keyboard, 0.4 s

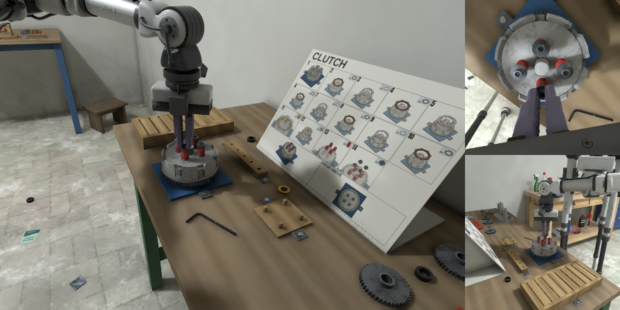R -88 286 534, -1 100 0, 100 1 -8, 9. Base. Camera 392, 3 51 86, 100 -5 0

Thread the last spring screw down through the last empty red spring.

> e47 x9
